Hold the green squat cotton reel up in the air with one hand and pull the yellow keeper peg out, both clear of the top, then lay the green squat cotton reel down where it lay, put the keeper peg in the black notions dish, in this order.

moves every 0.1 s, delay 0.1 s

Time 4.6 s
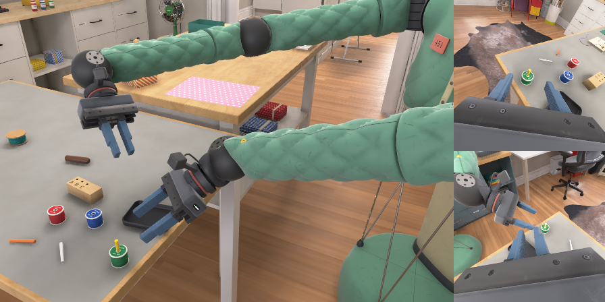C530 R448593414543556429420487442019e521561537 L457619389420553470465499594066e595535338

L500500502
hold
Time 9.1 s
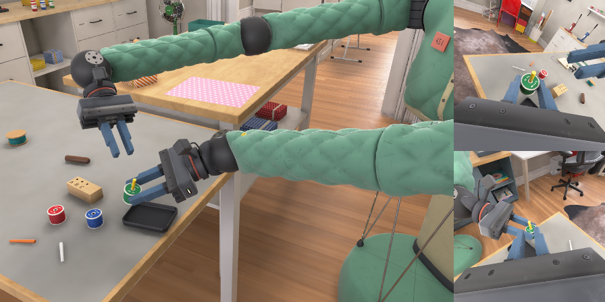C530 R448593414543556429420487442019e522560536 L450611404408534478469476592033e592546341

hold
R507504495500501500500
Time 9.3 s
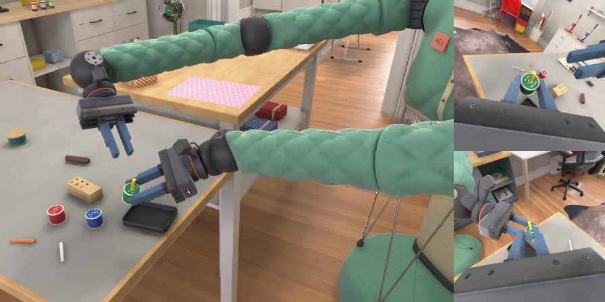C530 R448593414543556429420487442019e522560536 L450611404408534478469476592033e592545341

R511510487
R514515482 L501498501
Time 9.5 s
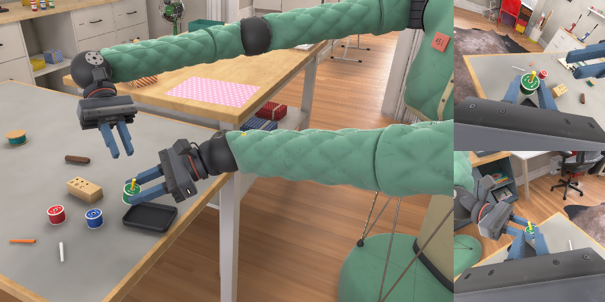C530 R448594413542556429419487442019e522561536 L450611404408534478469476592033e592545341

R515514481
R513512485
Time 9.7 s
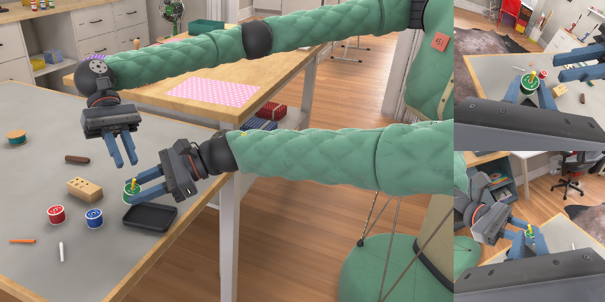C530 R451598408542556429419488442019e522563534 L450611404408534478469476592033e592545341

R509508489
R506504494
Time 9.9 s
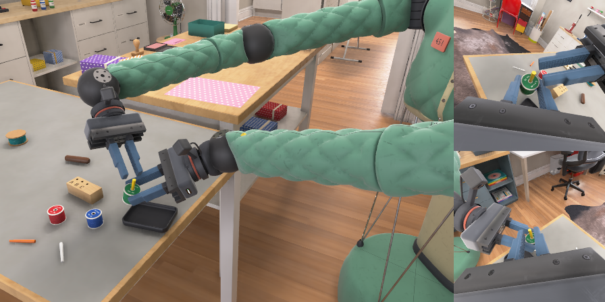C530 R454601404542556429419488442019e523565532 L450611404408534478469476592033e592545341

R504501498
hold
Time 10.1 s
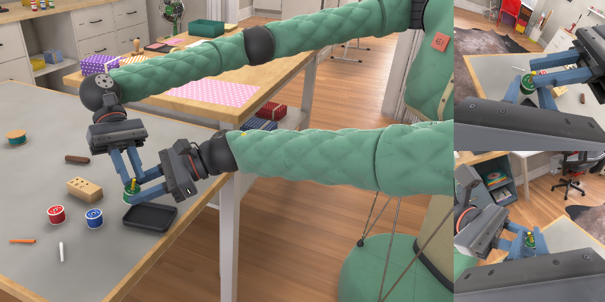C530 R455603402542556429419488442019e524566530 L450611404408534478469476592033e592545341

hold
R502497502500500500481
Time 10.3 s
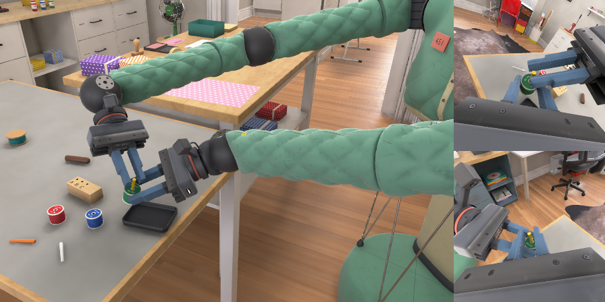C530 R455603402542556429419488442019e524566530 L450611404408534478469476592033e592545341

hold
hold
R501498501
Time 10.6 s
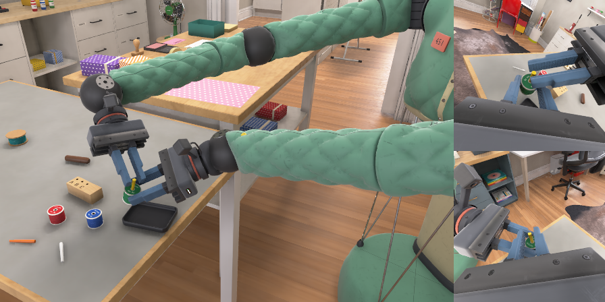C530 R455603402542556429419488442018e524566530 L450611404408534478469476592033e592545341

hold
hold
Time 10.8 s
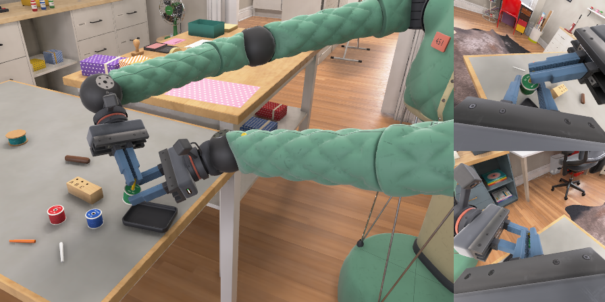C530 R455603402542556429419488442006e524566530 L450611404408534478469476592033e592545341

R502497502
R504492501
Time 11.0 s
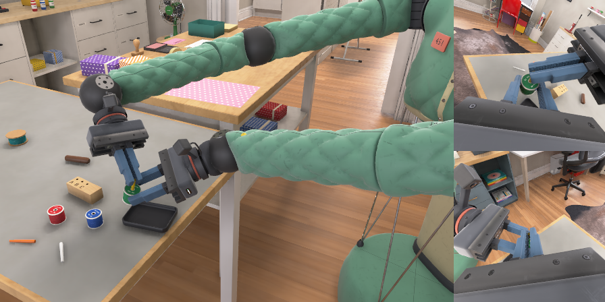C530 R455603402542556429419488442006e524566530 L450611404408534478469476592033e592545341

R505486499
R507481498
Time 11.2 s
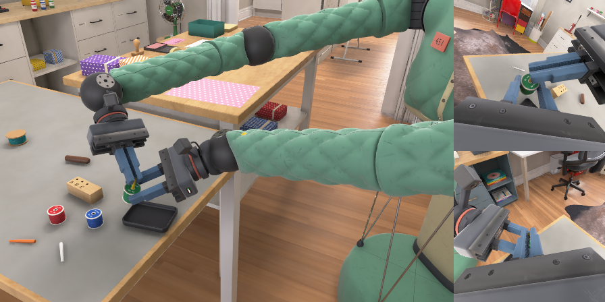C530 R455602402542557429419488442006e524566531 L450610404408534478469476592033e592545340

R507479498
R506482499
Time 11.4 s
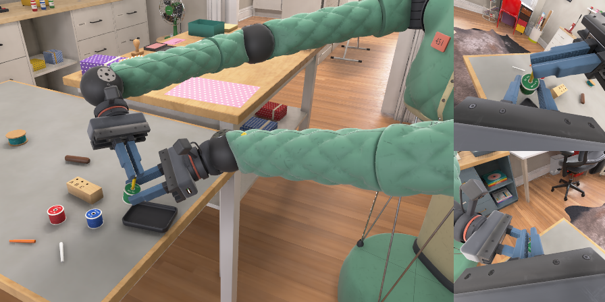C530 R456598401542557429419488442007e523564531 L450611404408534478469476592033e592545341

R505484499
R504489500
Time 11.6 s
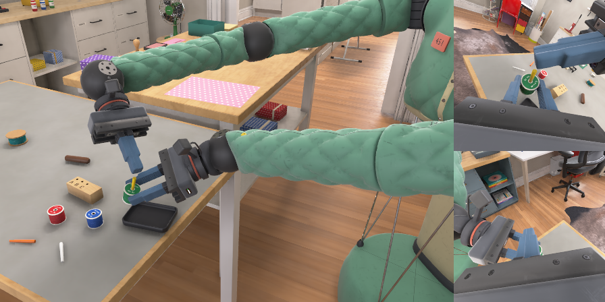C530 R457594401542557429419488442000e523563532 L450611404408534478469476592033e592545341

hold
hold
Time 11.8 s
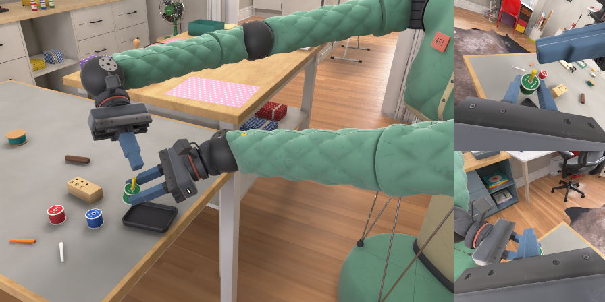C530 R458593400542556429419488442000e523562532 L450611404408534478469476592033e592545341

R502498502500500500517
hold
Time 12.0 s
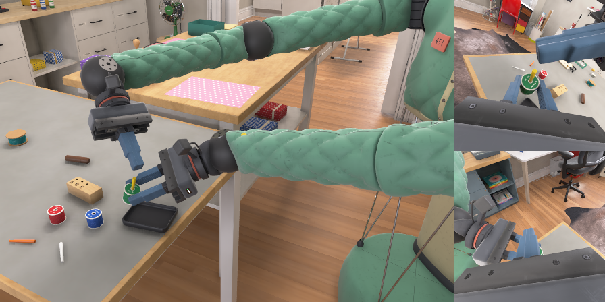C530 R458593400542556429419488442000e523562533 L450611404408534478469476592033e592545341

hold
hold
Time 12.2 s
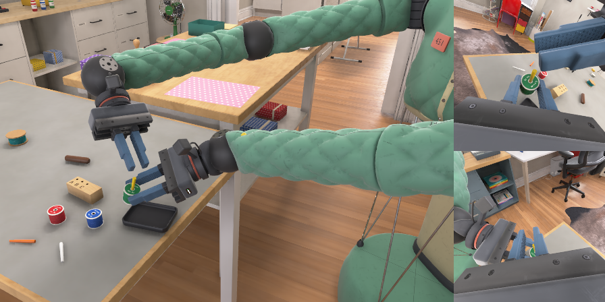C530 R458593400542557429419488442017e523562533 L450611404408534478469476592033e592545341

hold
R501503502
R499511502
R498517502499500500500
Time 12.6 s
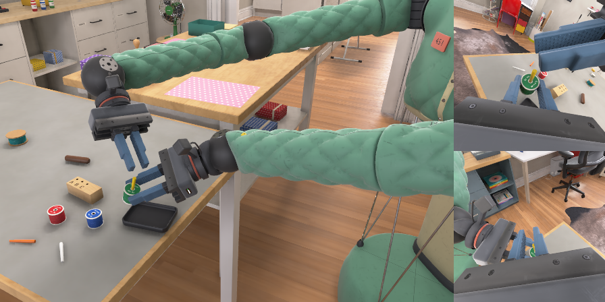C530 R458593401542557429419488442017e523563533 L450611404408534478469476592033e592545341

R498517503
R497515504
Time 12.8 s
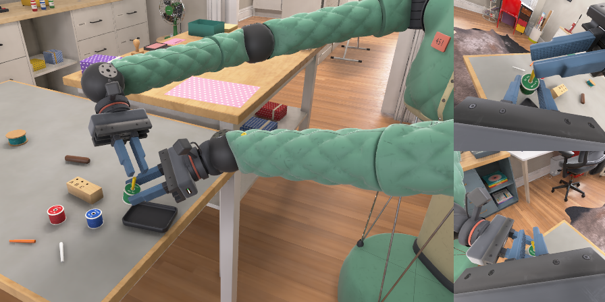C530 R457597401542556429419488442017e523565532 L450611404408534478469476592033e592545341

R498510503
R500506503
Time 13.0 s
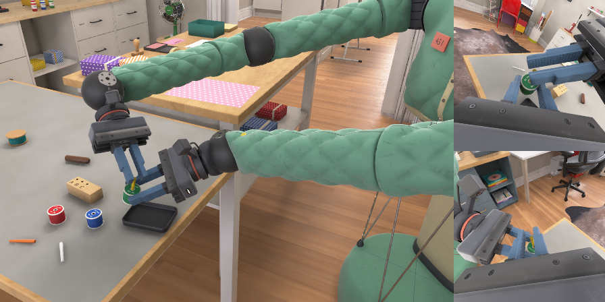C530 R456601401542556429419488442017e524567531 L450611404408534478469476592033e592545341

R500503503
hold
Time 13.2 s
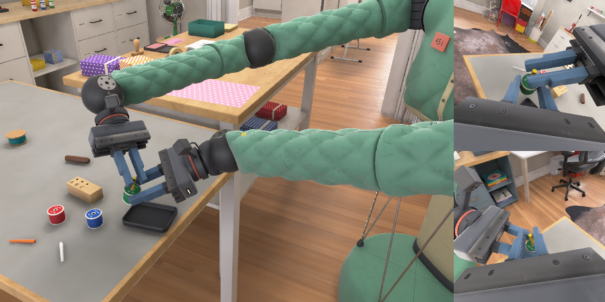C530 R456603401542556429419488442017e524568530 L450611404408534478469476592033e592545341

hold
R501498501500500501483
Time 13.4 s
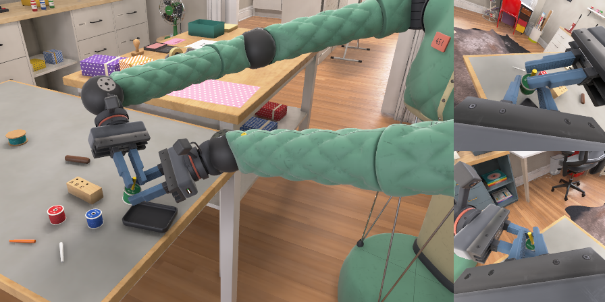C530 R456604402542556429419488442017e524568530 L450611404408534478469476592033e592545341

hold
R502498502500500500500
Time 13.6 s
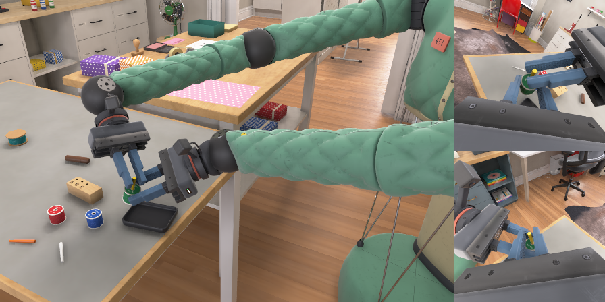C530 R456604401542556429419487442017e524568530 L450611404408534478469476592033e592545341

hold
hold
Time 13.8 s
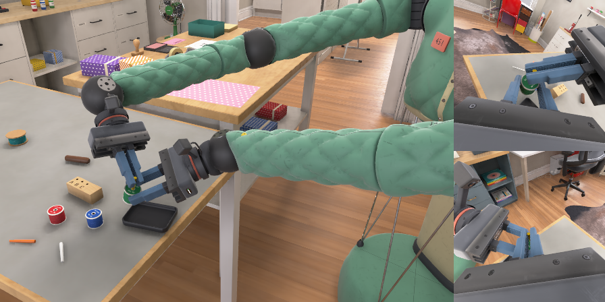C530 R456604401542556429419487442006e524568530 L450611404408534478469476592033e592545341

hold
R502497502
R502496501
R503494501
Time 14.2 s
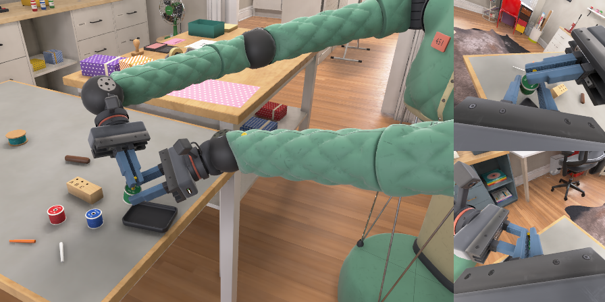C530 R456603401542556429419487442006e524568530 L450611404408534478469476592033e592545341

R504492501
R504491501
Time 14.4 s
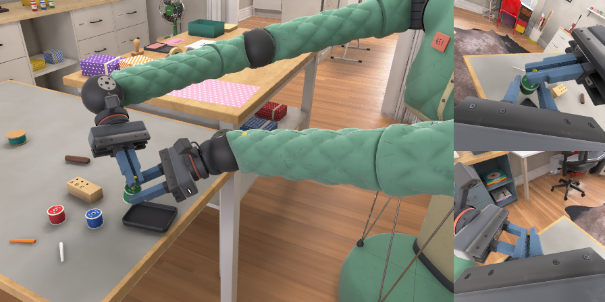C530 R456603401542556429419487442006e524568530 L450610404408534478469476592033e592545340

R504490500
R504489500
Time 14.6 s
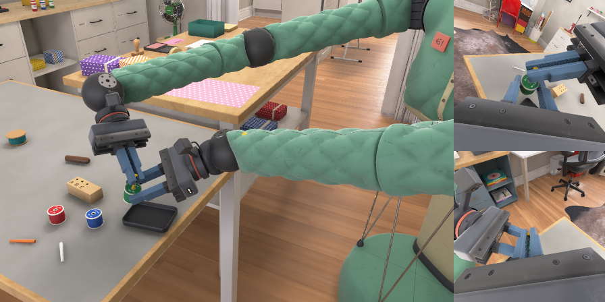C530 R456601401542556429419487442006e524567531 L450611404408534478469476592033e592545340

R504488500
R504488500
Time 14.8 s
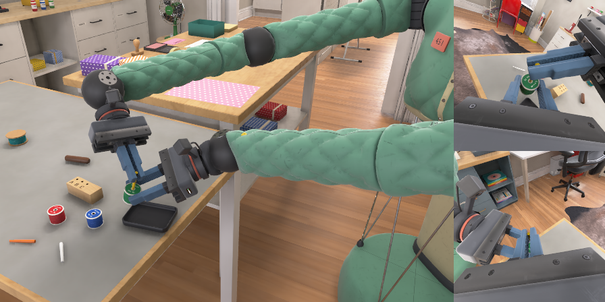C530 R457599401542556429419487442006e524567531 L450611404408534478469476592033e592545341

R505487500e502493485
R504487500
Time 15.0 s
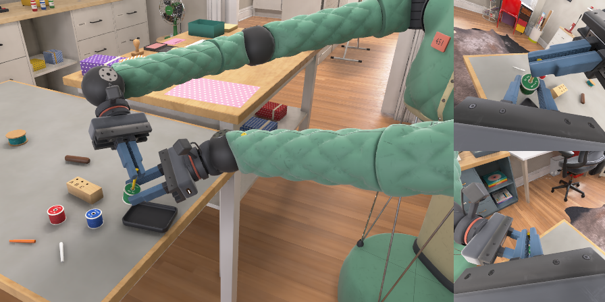C530 R457597400542556429419487442006e523566531 L450611404408534478469476592033e592545341

R503489501
R504492501
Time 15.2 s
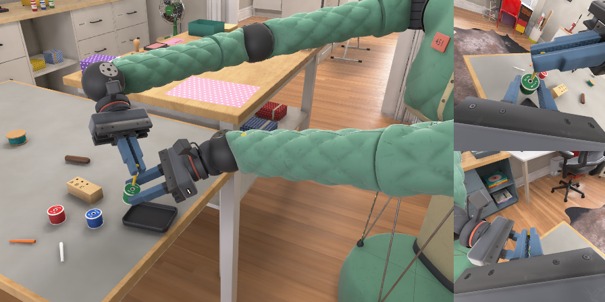C530 R458595400542556429419487442006e523564532 L450611404408534478469476592033e592546341

R503494501
hold
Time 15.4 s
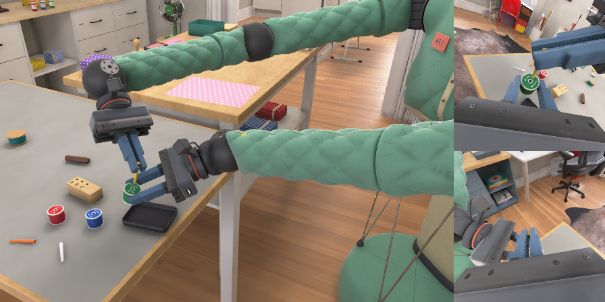C530 R459594400542556429419487442006e523564533 L450611404408534478469476592033e592545341

hold
hold
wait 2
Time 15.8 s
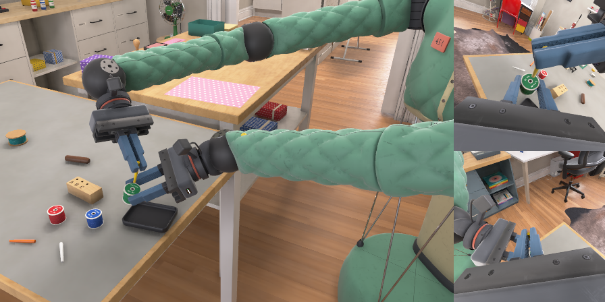C530 R459594400542556429419487442006e523563533 L450611404408534478469476592033e592545341

R502497503
R502496503
hold
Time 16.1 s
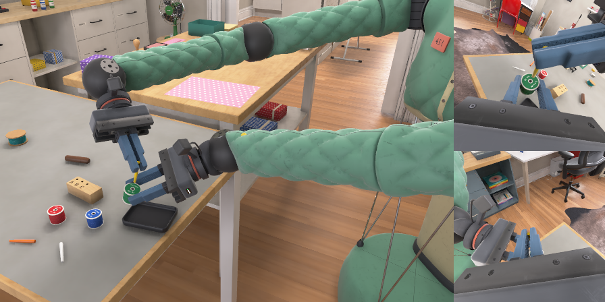C530 R459593400542556429419487442006e523563533 L450611404408534478469476592033e592545341

hold
L501499500
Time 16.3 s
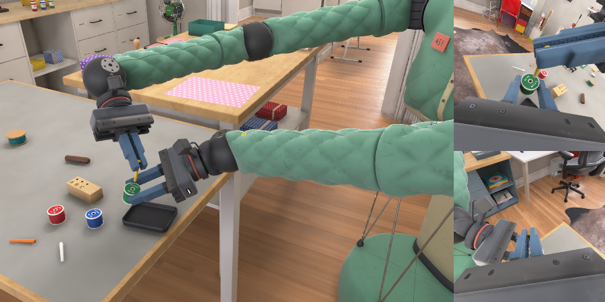C530 R459593400542556429419487442006e523563533 L450611404408534478469476592033e592545341

L499503493498500497500
L497507485496500494500
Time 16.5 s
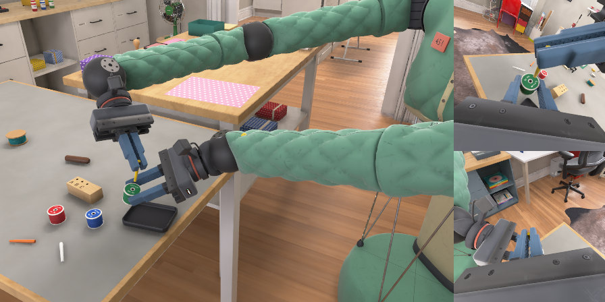C530 R459593400542556429419487442006e523563533 L450611404409534478469476592033e592546340

L495512476494500490500
R501499502 L494519470493500487500
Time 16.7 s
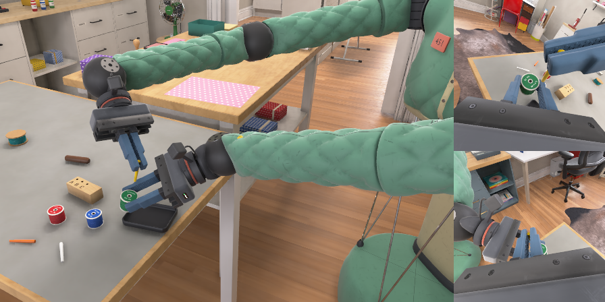C530 R459593400542556429419487442006e523563533 L449613399411538477468481593033e592544341

R501503506502499503500 L493524467492500486500
R501507510505497506500 L494528471493501488500e485498513
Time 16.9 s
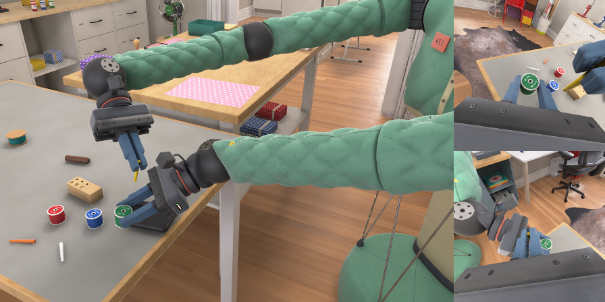C530 R459594401542557429420487442006e523563533 L447619392415546475467490594033e591542341

R500510514508495508500 L497529481495500492500e486505513
R500513517511494510500 L499527489497500495500
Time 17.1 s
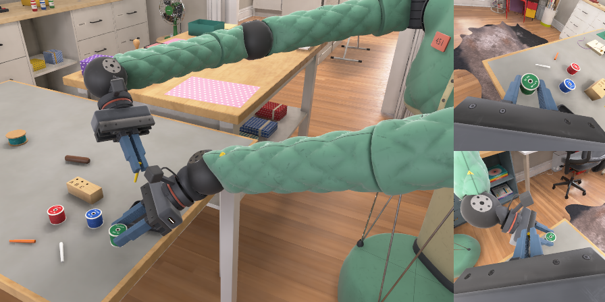C530 R458596403541562433422486439006e522563534 L445625386419551473467497594033e590540343

R500516519512494511500 L501521497
R500516519512494512500 L501513500
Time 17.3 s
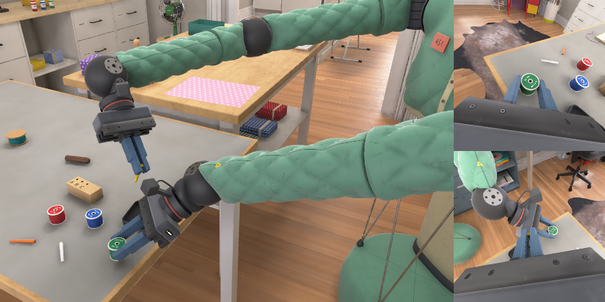C530 R458600406539571441426485435006e522561535 L445631384420553472467500594033e588541344

R500516519511493512500 L501507501
R499516520512493512500e502491489 L501503501
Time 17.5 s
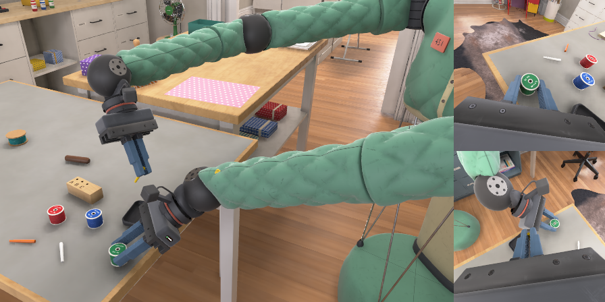C530 R458604410535578449430485430006e521558537 L445634384420553472467500594033e588543344

R498516520512494512500e501490489 L501500501
R498515519511494512500e501493490 L501499501500500500524
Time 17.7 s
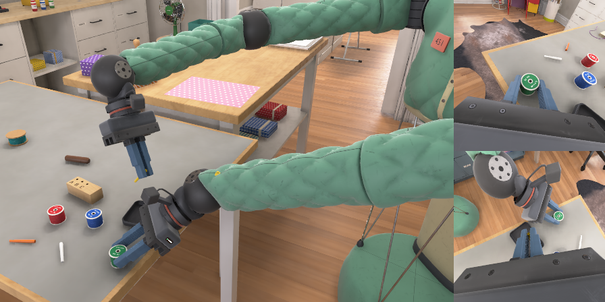C530 R458608414530585458435486425006e521556538 L445635384420553472467500594033e587544345

R498515519511494512500e501496490
R499515518511494511500e501497488
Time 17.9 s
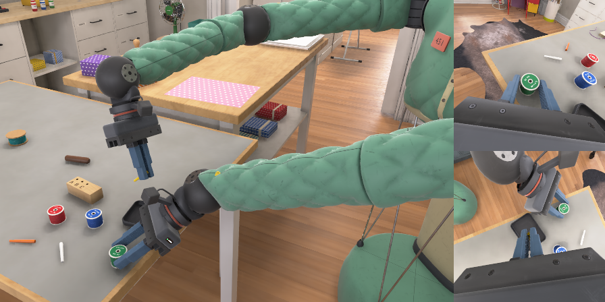C530 R457611418524591466440486421006e520553539 L445635384420553472467500594050e587544345

R499511515509495509500e501497487
R499508513508496507500
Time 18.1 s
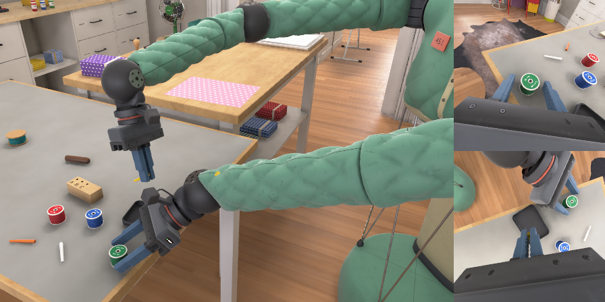C530 R457615422518595475445488418006e520551540 L445635384420553472467500594057e587544345

R500506510506497506500
R500504508504497504500
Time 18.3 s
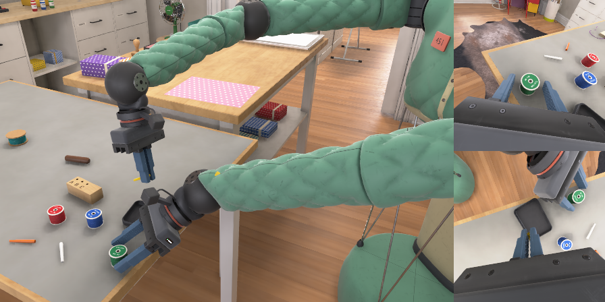C530 R456617424514597480447490415006e520549540 L445635384420553472467500594057e587544345

R500502506502498502500
R501500503501500501500
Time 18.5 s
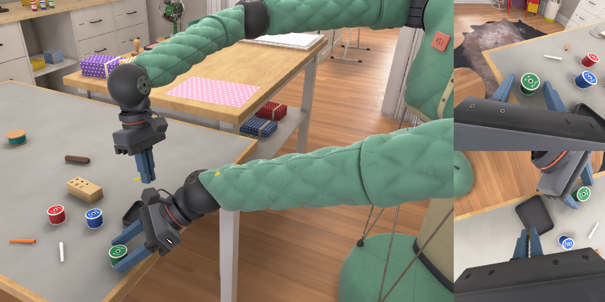C530 R456618425512598483449491414006e520548541 L445635384420553472467500594057e587544345

hold
R501498501500500501500
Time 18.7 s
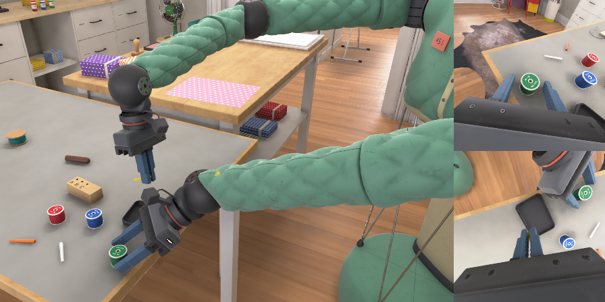C530 R456618426511598484449491414006e520548541 L445635384420553472467500594057e587544345

hold
hold
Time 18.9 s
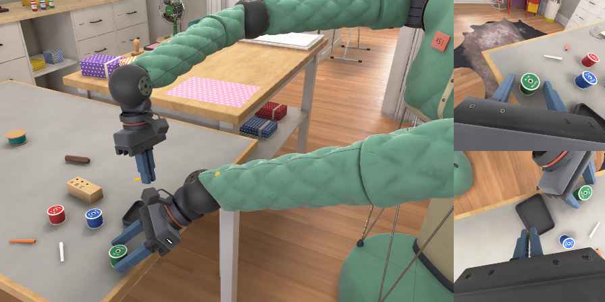C530 R456618425511598484449491414006e520548541 L445635384420553472467500594057e587544345

L509491504
L518484505
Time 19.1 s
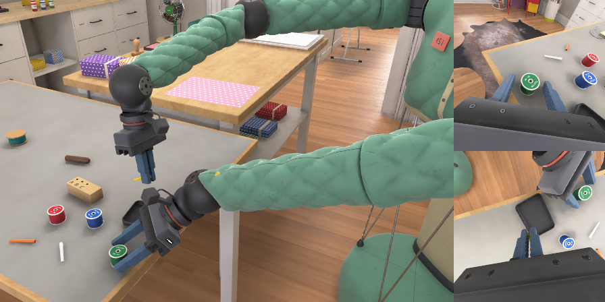C530 R456618425511598484449491414006e520548541 L446635384420553472467500594057e587544345

L527476499
R502498500 L534473491
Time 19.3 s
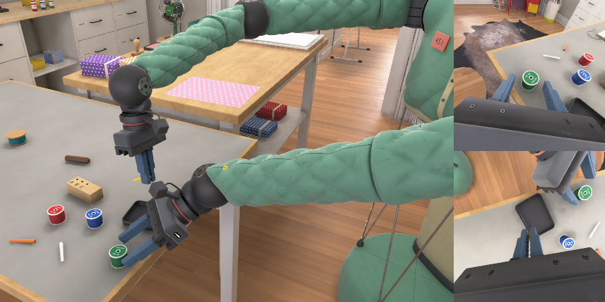C530 R456618425511598484449491414006e520548541 L450631385420553472467500594057e590542342

R504503496502498502500 L534475476
R507510491505497505500 L530480463
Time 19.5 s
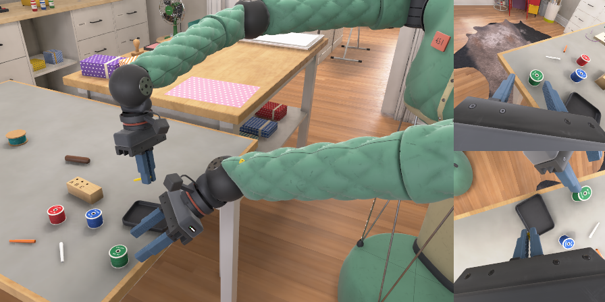C530 R456618425510598484450491414006e520548541 L458625382420553472467500594057e596539337

R509517485509495509500 L527484456e531491479
R511521481511494511500 L525485457
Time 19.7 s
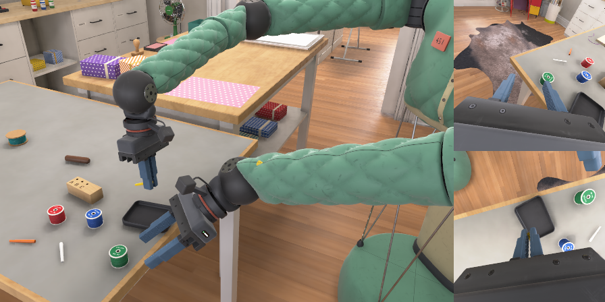C530 R458622422506599489453493412006e520548538 L464621373420553472467500594057e604536331

R510523483510495511500e510506457 L521486464
R509524487508496509500e511509464 L518488469
